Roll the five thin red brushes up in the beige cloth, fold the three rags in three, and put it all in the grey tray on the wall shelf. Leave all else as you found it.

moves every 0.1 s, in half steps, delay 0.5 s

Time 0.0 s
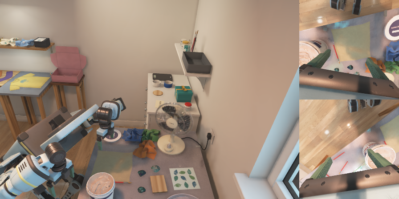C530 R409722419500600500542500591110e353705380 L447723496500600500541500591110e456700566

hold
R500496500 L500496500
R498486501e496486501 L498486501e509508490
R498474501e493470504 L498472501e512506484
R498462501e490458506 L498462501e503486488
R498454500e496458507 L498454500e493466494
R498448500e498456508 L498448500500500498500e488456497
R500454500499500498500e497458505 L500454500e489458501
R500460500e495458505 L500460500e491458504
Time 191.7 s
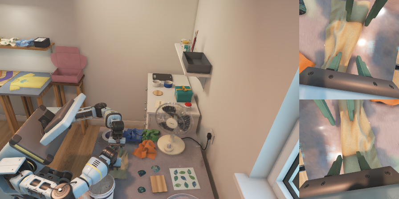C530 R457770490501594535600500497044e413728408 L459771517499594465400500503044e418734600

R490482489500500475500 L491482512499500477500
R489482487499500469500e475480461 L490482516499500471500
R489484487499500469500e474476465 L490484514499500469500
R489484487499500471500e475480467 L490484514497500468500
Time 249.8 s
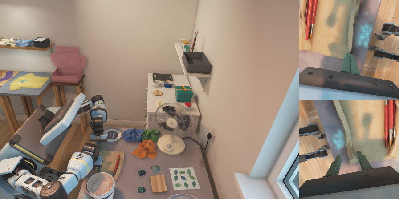C530 R429772482500599514600500497050e406717401 L429771529506598482400507503002e410725613

hold
R500500500500500500496
hold
R500500500500500500496
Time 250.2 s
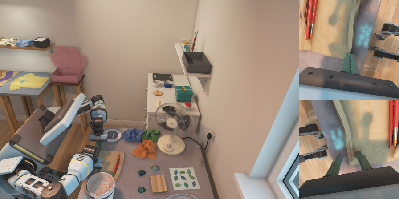C530 R428775482500599514600500497050e407718401 L429771529506598482400507503002e410725613

hold
R500500500500500500496
hold
R500500500500500500496
hold
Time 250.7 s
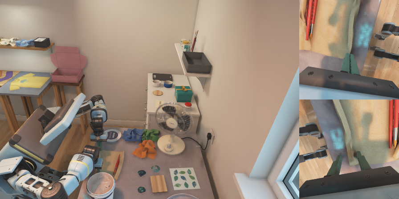C530 R429775482500599514600500497042e407718401 L429771529506598482400507503002e410725613

R500500500500500500496
hold
R500500500500500500496
hold
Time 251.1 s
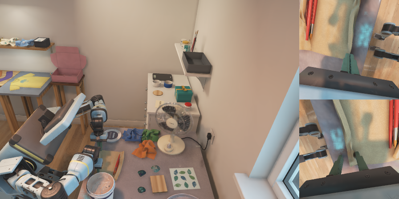C530 R429775482500599514600500497034e407718401 L429771529506598482400507503002e410725613

R500500500500500500496
hold
R500500500500500500496
hold
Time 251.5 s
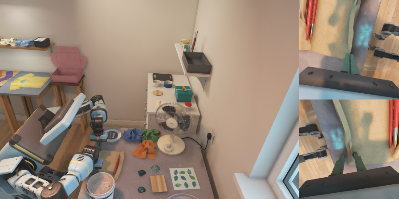C530 R429775482500599514600500497026e407718401 L429771529506598482400507503002e410725613

R500500500500500500496
hold
R500500500500500500496
hold
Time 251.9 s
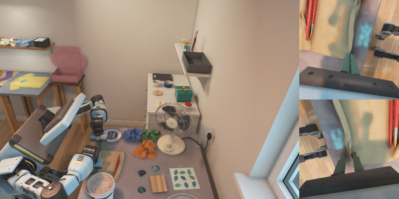C530 R429775482500599514600500497018e407718401 L429771529506598482400507503002e410725613

R500500500500500500497
hold
R500500500500500500497
hold
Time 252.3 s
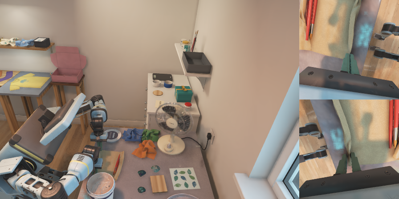C530 R429775482500599514600500497010e407718401 L429771529506598482400507503002e410725613

hold
hold
hold
R500500500500500500505
